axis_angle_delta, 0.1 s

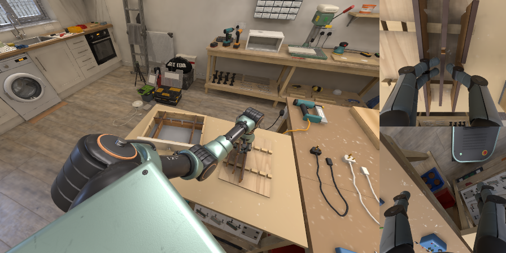R 237 -264 61, 2 -7 -100, -1 100 -7, 126, tips 0 -75 146, 12 74 147, -12 74 147. L 619 234 72, 0 0 -100, -43 90 0, 12, tips 0 15 145, 12 -14 146, -12 -14 146. Base. Head 49 45. Camera 106 61 721, 46 53 -71, 75 -66 0

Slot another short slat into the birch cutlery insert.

right position: 0.0 0.0 0.0
left position: 0.0 0.0 -1.0; rotation: 0.15 -0.98 -0.09 0.1; gripper: 0.6; thumb: 0.0 -0.4 0.0; index: 0.0 0.4 0.0; middle: 0.0 0.4 0.0
base: 0.0 0.0 0.0
